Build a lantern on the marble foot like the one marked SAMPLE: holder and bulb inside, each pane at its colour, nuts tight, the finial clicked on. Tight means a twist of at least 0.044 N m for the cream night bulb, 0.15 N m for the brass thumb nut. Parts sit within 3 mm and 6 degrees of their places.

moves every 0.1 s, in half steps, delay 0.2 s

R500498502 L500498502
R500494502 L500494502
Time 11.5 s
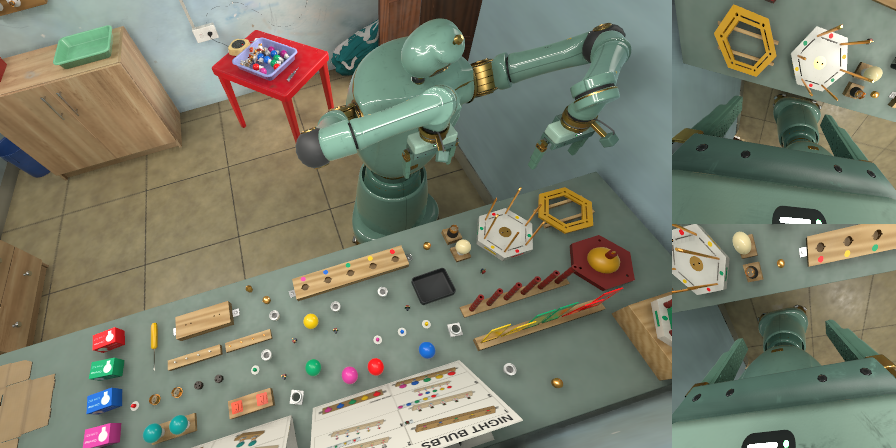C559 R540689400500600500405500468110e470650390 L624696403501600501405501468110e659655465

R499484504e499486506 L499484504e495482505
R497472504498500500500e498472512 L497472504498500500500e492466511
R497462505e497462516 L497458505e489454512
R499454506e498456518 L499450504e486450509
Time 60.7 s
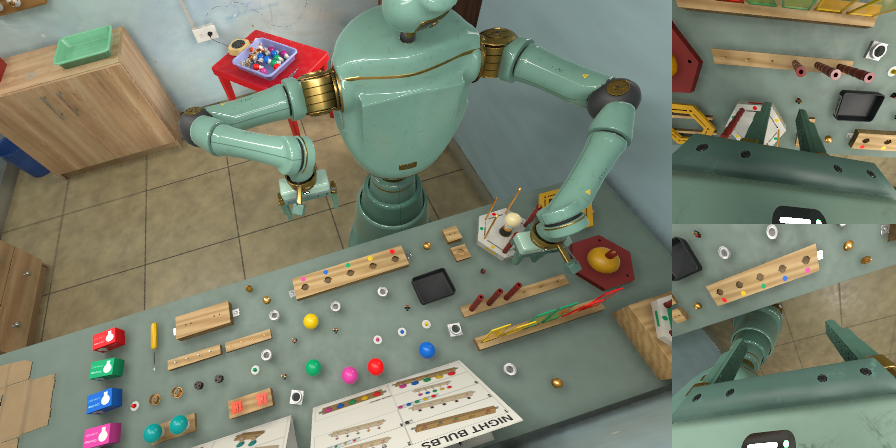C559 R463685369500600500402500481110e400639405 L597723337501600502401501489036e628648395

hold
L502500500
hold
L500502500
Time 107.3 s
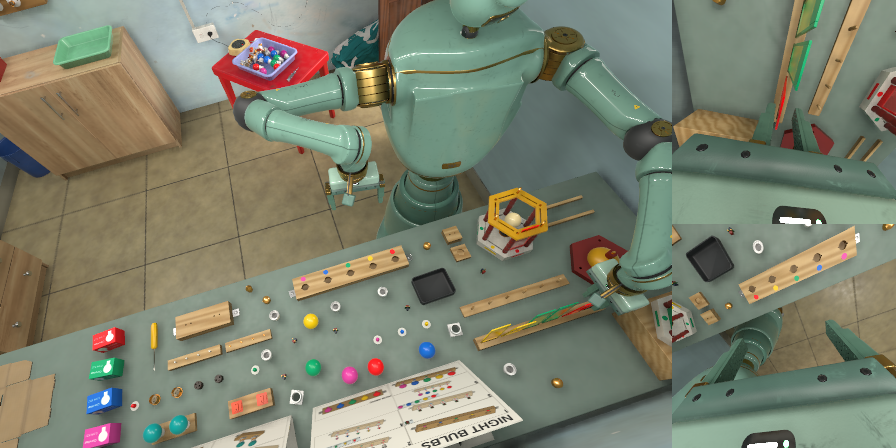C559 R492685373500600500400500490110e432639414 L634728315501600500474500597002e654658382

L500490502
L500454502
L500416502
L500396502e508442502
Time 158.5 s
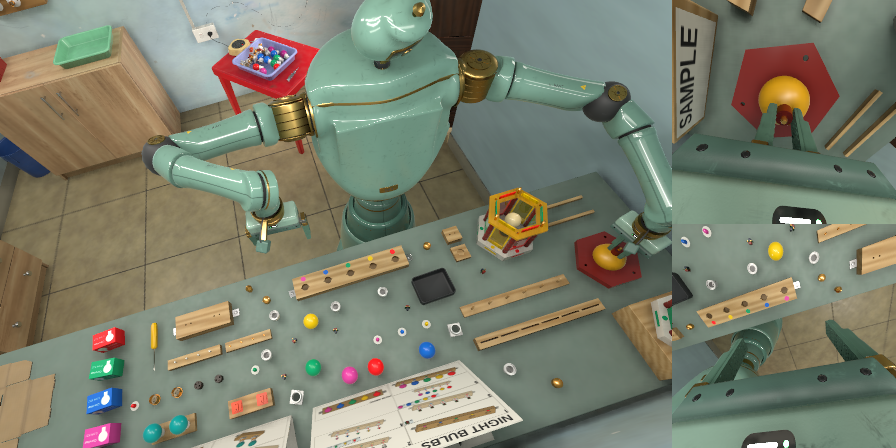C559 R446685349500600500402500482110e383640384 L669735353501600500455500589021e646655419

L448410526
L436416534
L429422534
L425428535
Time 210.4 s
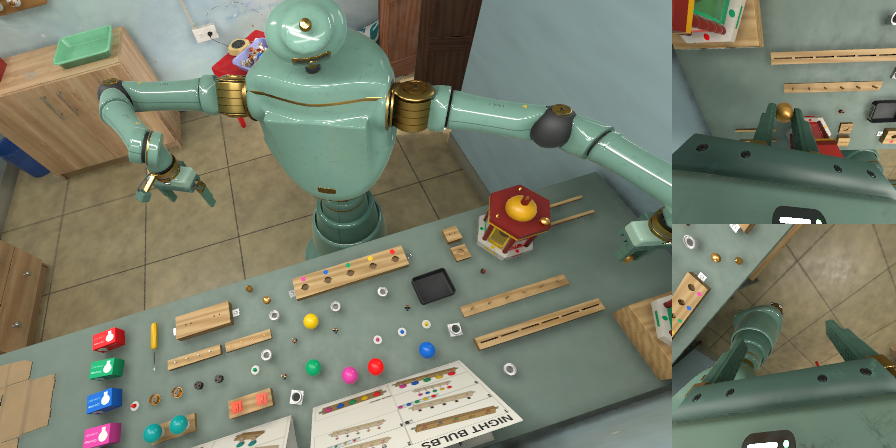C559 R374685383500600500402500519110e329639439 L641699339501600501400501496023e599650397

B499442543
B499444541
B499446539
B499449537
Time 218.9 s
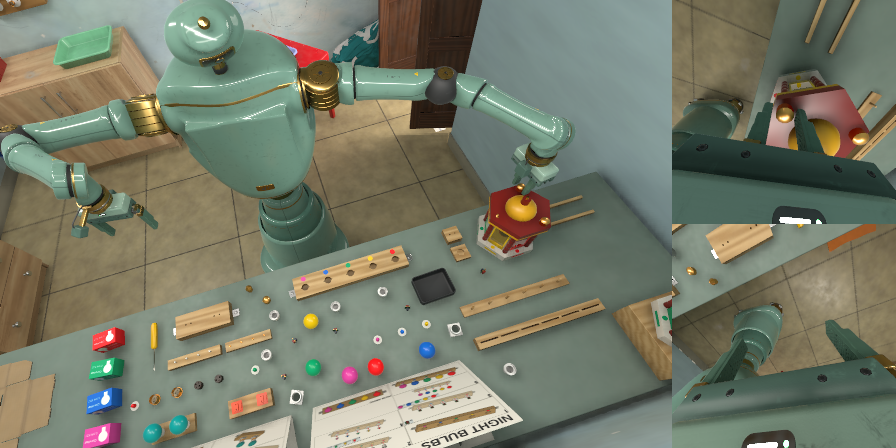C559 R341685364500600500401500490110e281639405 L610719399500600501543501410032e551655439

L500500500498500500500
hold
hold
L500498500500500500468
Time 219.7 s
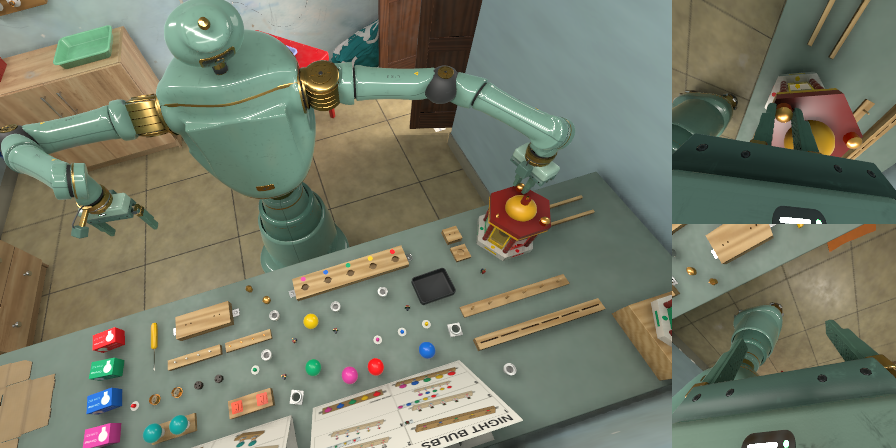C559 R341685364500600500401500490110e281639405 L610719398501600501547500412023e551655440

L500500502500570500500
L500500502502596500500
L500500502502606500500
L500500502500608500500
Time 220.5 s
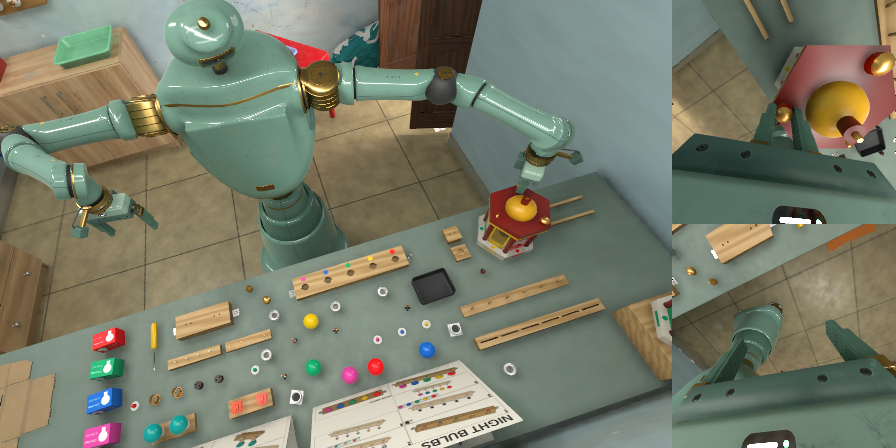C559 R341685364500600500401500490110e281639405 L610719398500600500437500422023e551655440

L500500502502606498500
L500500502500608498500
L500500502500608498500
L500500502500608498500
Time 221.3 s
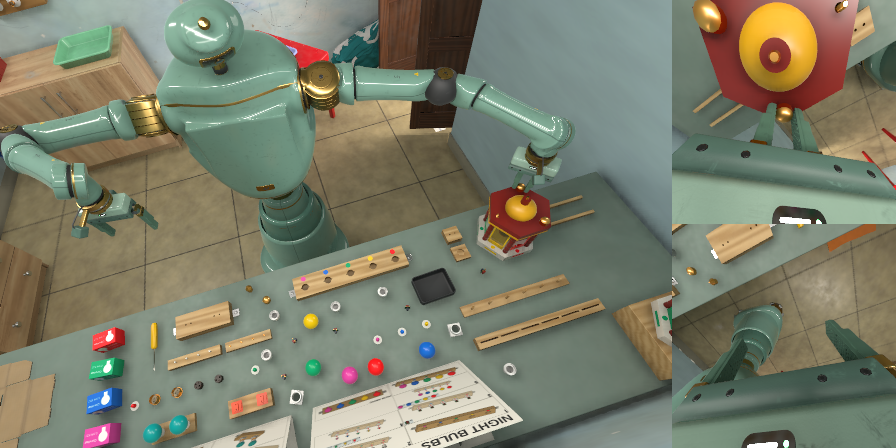C559 R341685364500600500401500490110e281639405 L610719398500600501427500569023e551656440

L500500502500608498500
L500500502500608500500
L500500502500608500500
L500500502500606500500e502492498
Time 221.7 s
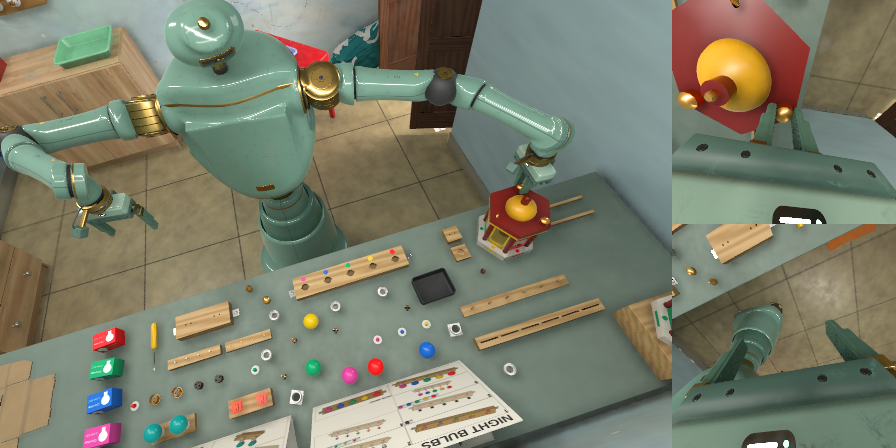C559 R341685364500600500401500490110e281639405 L610719398500600501502499600023e551656440

L500500502500606498500
L500500500500582498500
L500500502500540500500
hold
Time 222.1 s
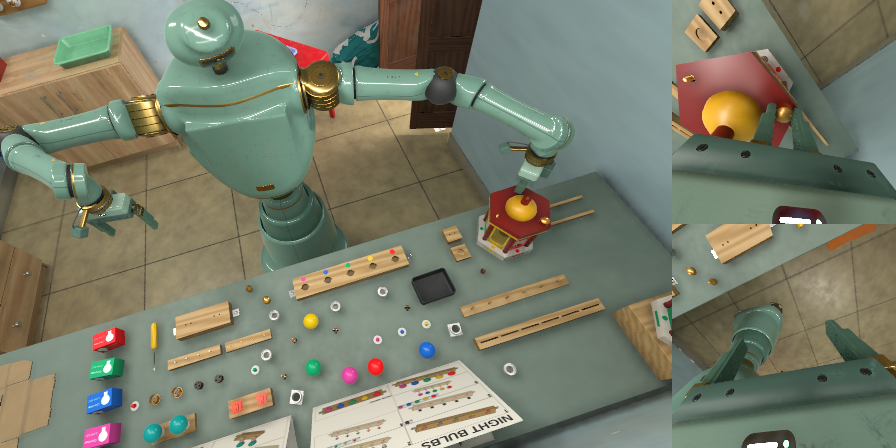C559 R341685364500600500401500490110e281639405 L610719398501600501572499569023e551655440

hold
L500500500500498500510
hold
hold
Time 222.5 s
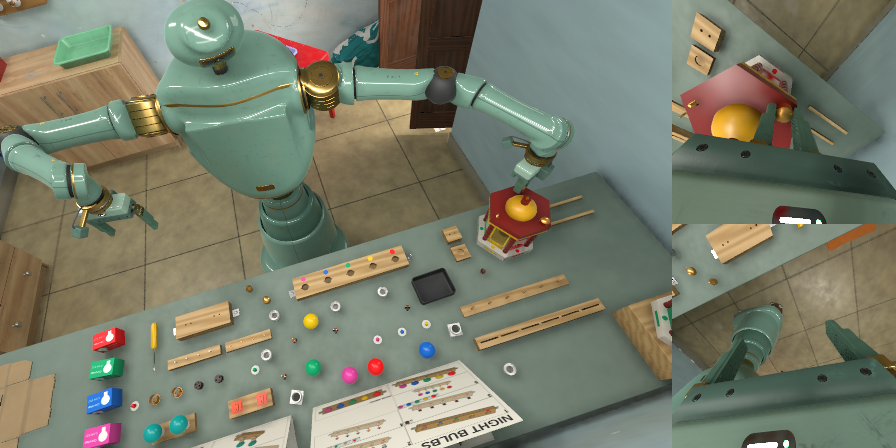C559 R341685364500600500401500490110e281639405 L610719398501600500579499561023e551655440

hold
L500498502500494500500
L500498502500456500500
L500498500500414500500
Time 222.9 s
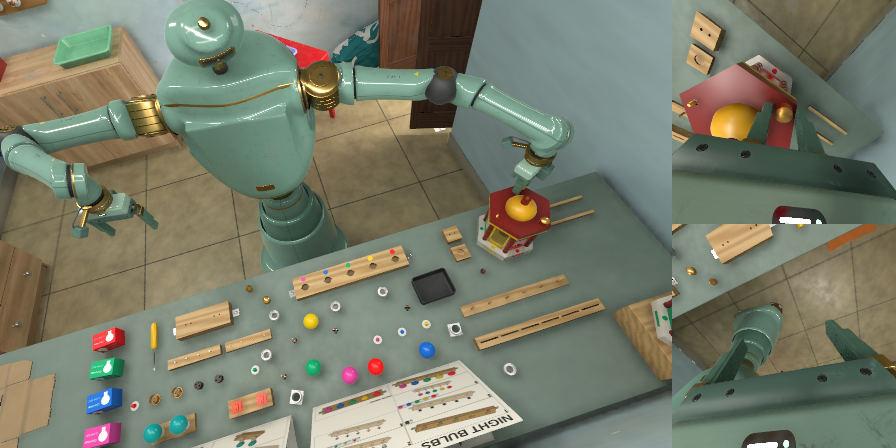C559 R341685364500600500401500490110e281639405 L610719399501600501577499563033e551655440

L500500500500396500500
L500500500500392502500
L500498500500392502500
L500498500500392500500
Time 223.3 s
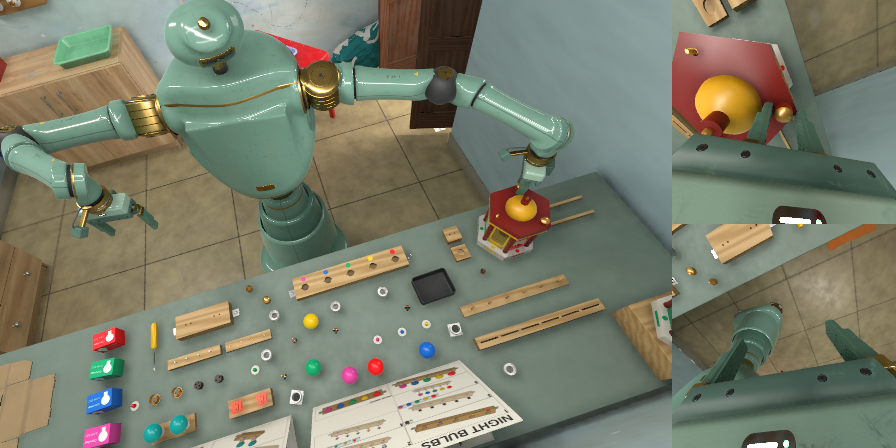C559 R341685364500600500401500490110e281639405 L610719399501600501526499597033e551655440

L500500502500392500500
L500500502500392500500
L500498500500394500500
L500498500500394500500
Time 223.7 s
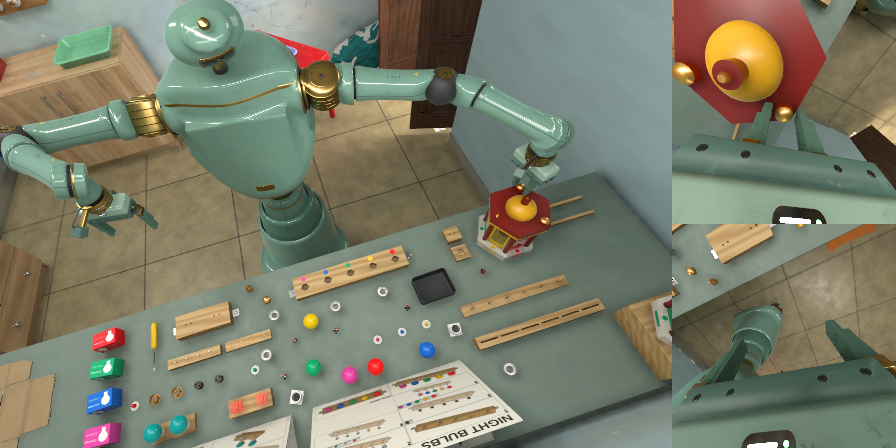C559 R341685364500600500401500490110e281639405 L610719399501600501438500578033e551655440

L498500502500392502500
L498500502500392502500
L500498502500394500500
L500498500500394500500
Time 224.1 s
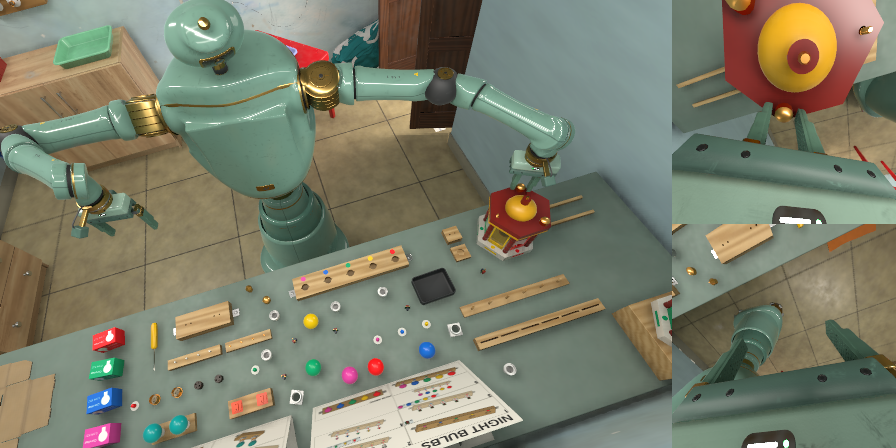C559 R341685364500600500401500490110e281639405 L610719399500600501400500507033e551656440

L500500500500392500500
L500500500500394500500
L500500500500394500500
L500498502498392502500
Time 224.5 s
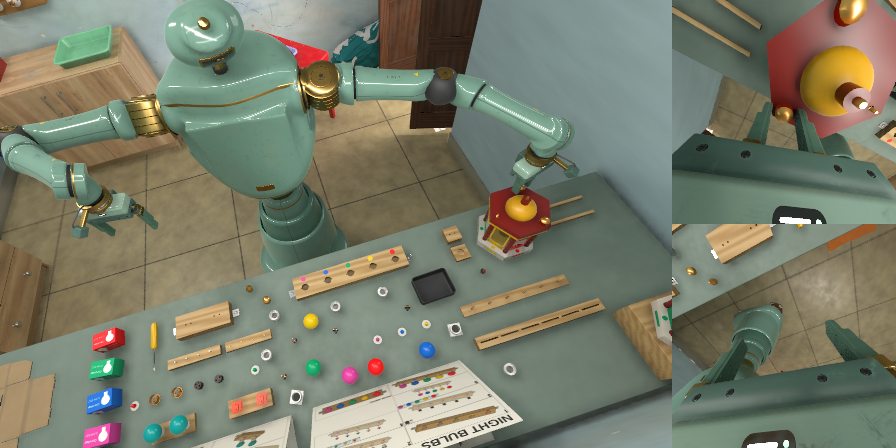C559 R341685364500600500401500490110e281639405 L610719398501600501427501432033e551656440

L500498502498394502500
L500498502500394500500
L498500500500392500500
L500500500500400500500
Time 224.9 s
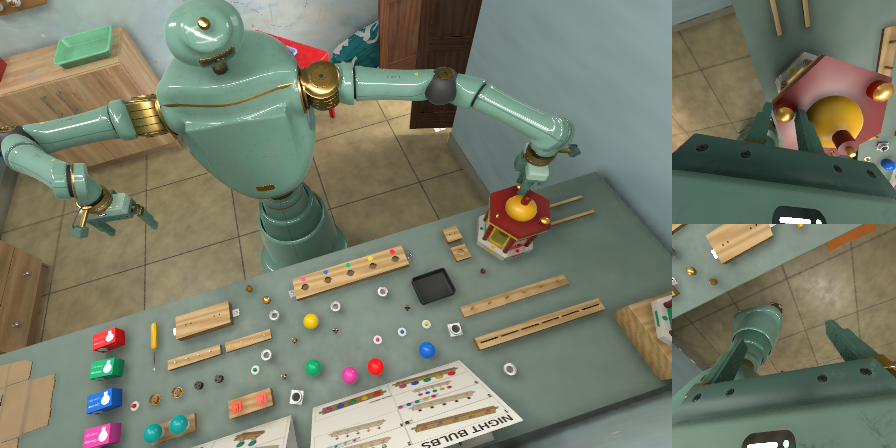C559 R341685364500600500401500490110e281639405 L610719399500600501500501400033e551656440

L500500500500438500500
L500498500500478500500
hold
hold
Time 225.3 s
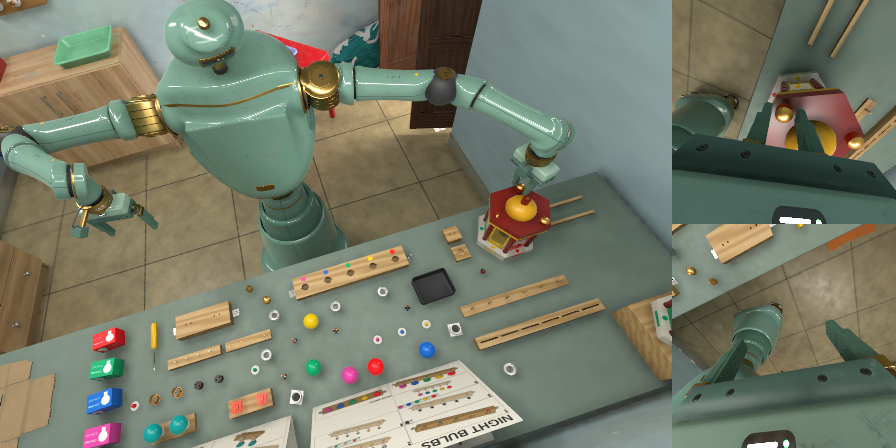C559 R341685364500600500401500490110e281639405 L610719399500600501547501412033e551656440

L500500500500502500467
hold
hold
hold
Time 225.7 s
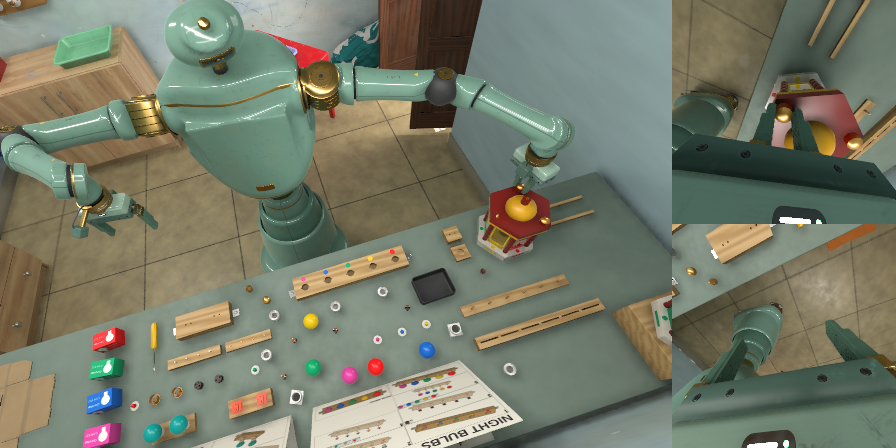C559 R341685364500600500401500490110e281639405 L610719398500600501546501411022e551656439

L500500500500508500500
L500500502500546500500
L500500502500586500500
L498500502500604500500
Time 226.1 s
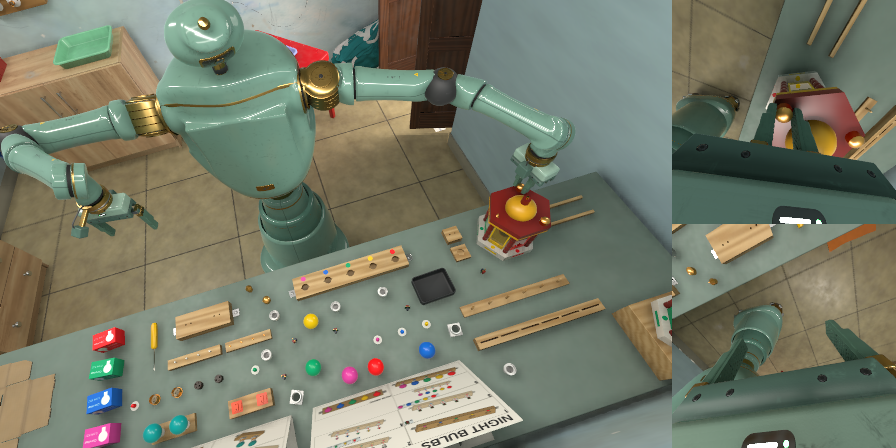C559 R341685364500600500401500490110e281639405 L610719398500600501532501405022e551656439

L498500502500606500500
L498500502500608500500
L500500502500608500500
L500500502500608500500
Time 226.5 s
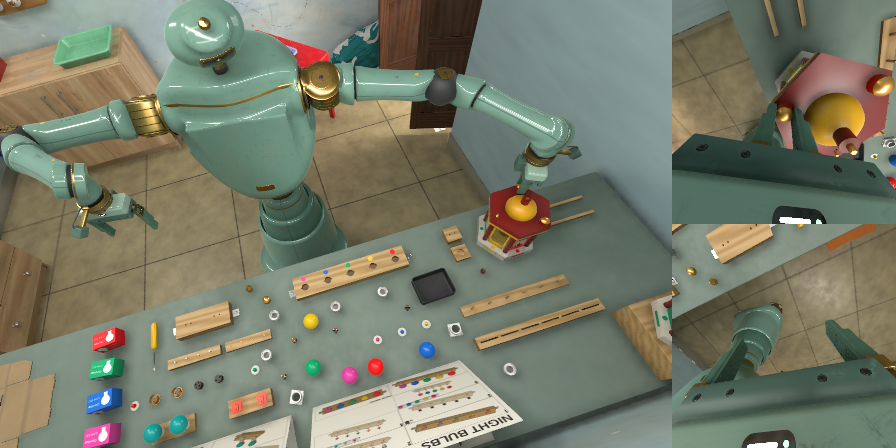C559 R341685364500600500401500490110e281639405 L610719398500600501454501411022e551656440

L500500502500608500500
L500500502500608500500
L500500502500608498500
L500500502500608498500
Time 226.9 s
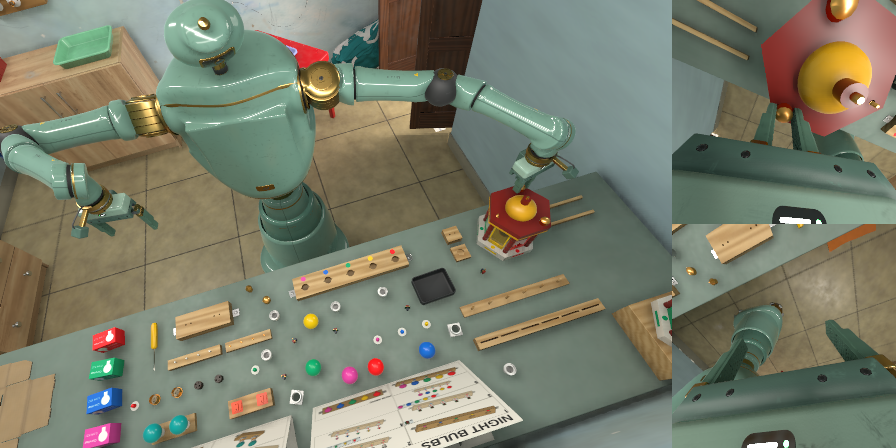C559 R341685364500600500401500490110e281639405 L610719398500600501404500473022e551656439

L500500502502606498500
L500500502502606498500
L500500502500608500500
L500500502500606500500
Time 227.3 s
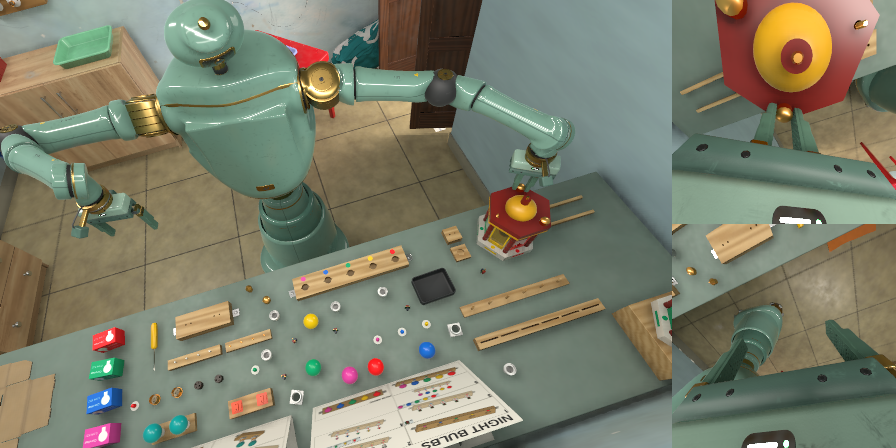C559 R341685364500600500401500490110e281639405 L610719398500600501415500553022e551657440

L500500502500608500500
L500500502500608498500
L502500502500608498500
L502500502500608500500
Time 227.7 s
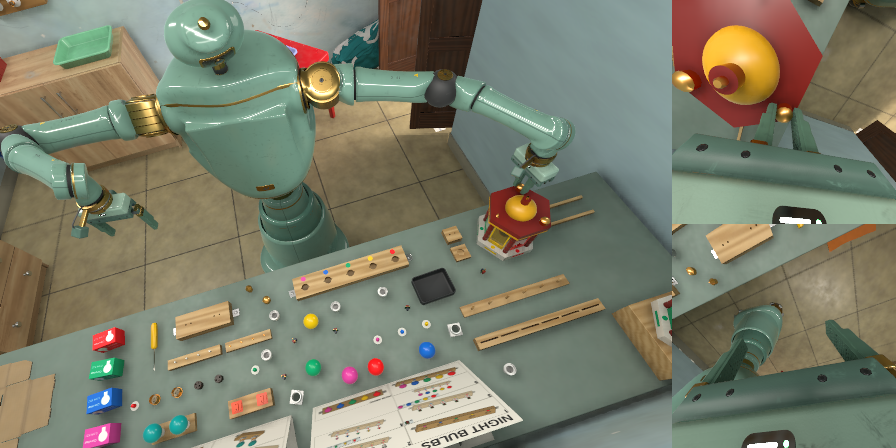C559 R341685364500600500401500490110e281639405 L610719398500600501481499598022e551657440

L500500500500606500500e500494498
L500500500500608500500
L500500500500600500500
L500500502500560500500
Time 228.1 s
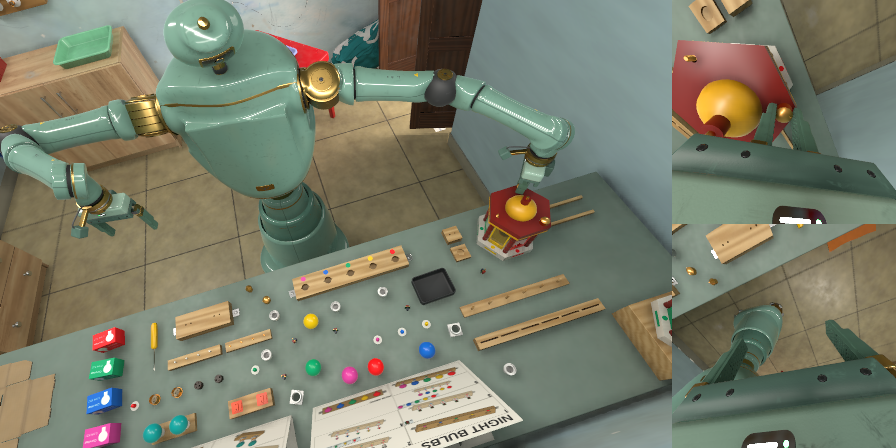C559 R341685364500600500401500490110e281639405 L610719398500600501559499580022e551657440

L500500500500522500500
hold
hold
hold
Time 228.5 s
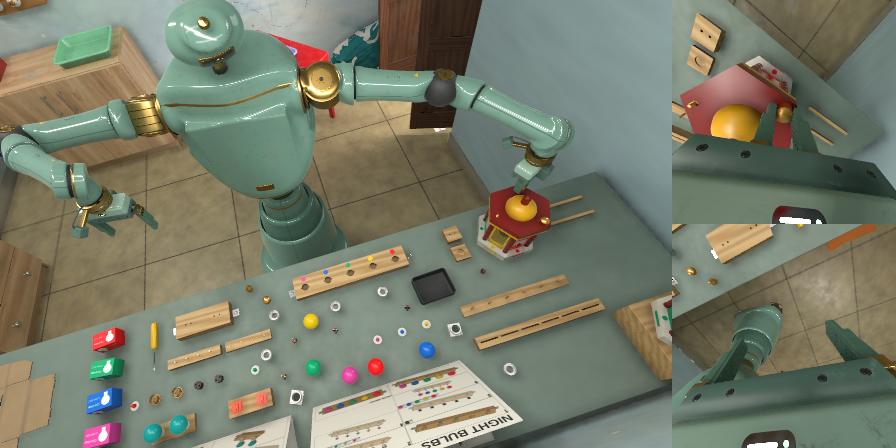C559 R341685364500600500401500490110e281639405 L610719399500600501579499561022e551657439

hold
L500500500500500500510
hold
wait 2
L500498502500474500500
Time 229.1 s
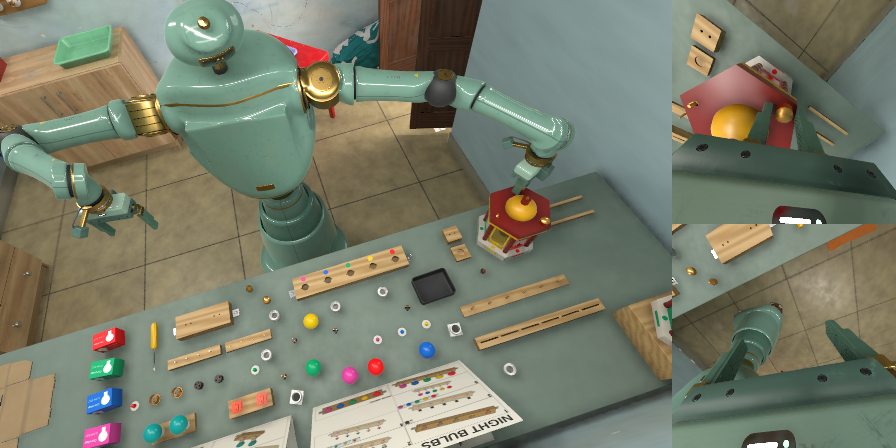C559 R341685364500600500401500490110e281639405 L610720398500600501579499561032e551657439

L500498502500430500500
L500498500500402500500
L500500500500394500500
L500500500500394500500
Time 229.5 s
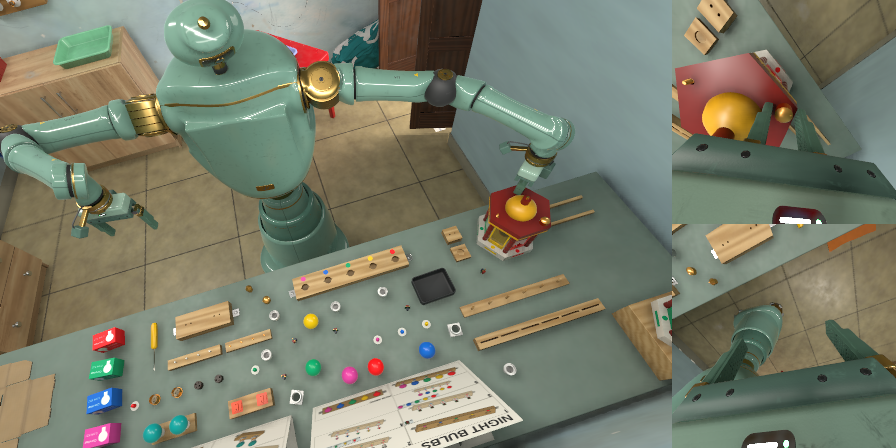C559 R341685364500600500401500490110e281639405 L610719398500600501544499590032e551657439

L500498502500394500500
L500498502500392500500
L500500502500392500500
L500500500500392500500
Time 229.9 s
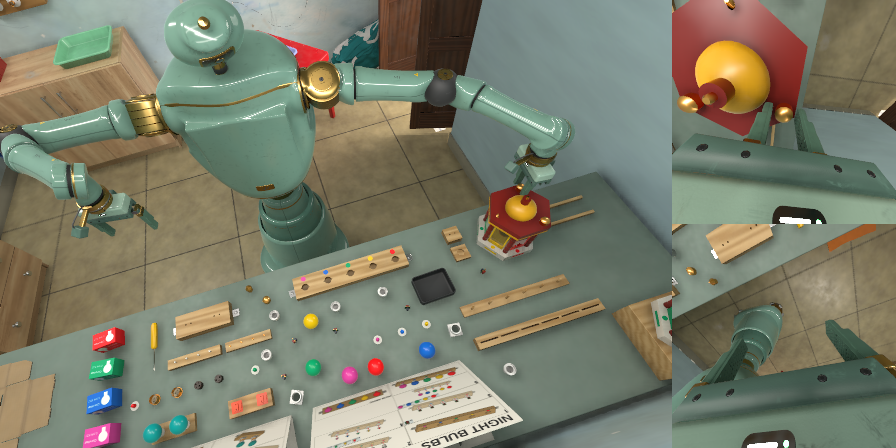C559 R341685364500600500401500490110e281639405 L610719399500600501465499594032e551657440

L500498500500394500500
L500498500500394500500
L500500500500392500500
L500500500500392502500
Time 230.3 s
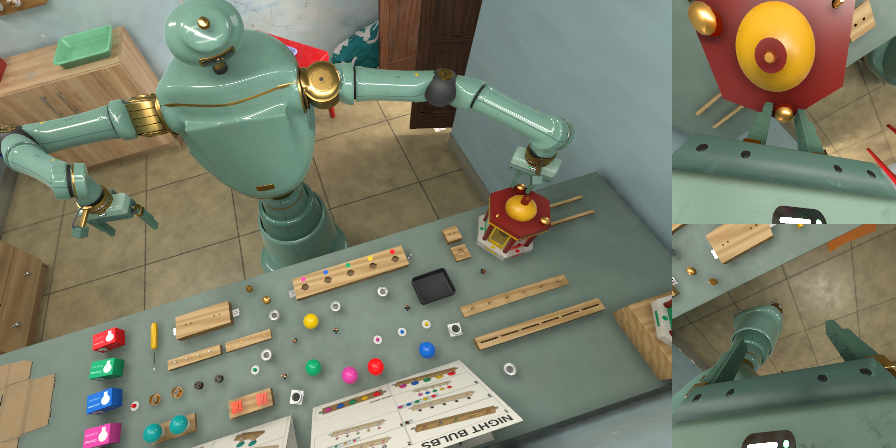C559 R341685364500600500401500490110e281639405 L610719399501600501407500538032e551657440

L500498502500392502500
L498500502500394500500
L498500502500394500500
L500498500500392500500
